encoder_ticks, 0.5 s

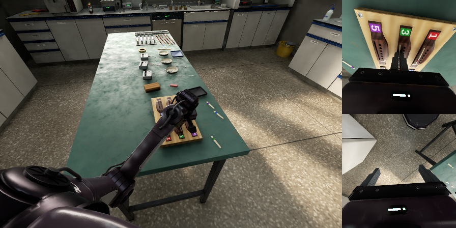R joints -11 141 20 105 -75 48 126, 435 -345 289, 0 0 -100, 0 100 0, 110. L joints 22 11 -12 99 -4 -106 56, 572 241 42, 25 23 -94, -68 73 0, 2. Torso joints 702. Camera 127 39 568, 63 36 -69, 49 -87 0
1918,3656,2277,3238,1193,2597,3485,110,2301,2172,1913,3176,2004,839,2680,2,702

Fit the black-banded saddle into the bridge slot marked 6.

1919,3656,2277,3239,1193,2597,3484,110,2312,2170,1917,3180,2003,823,2675,0,702
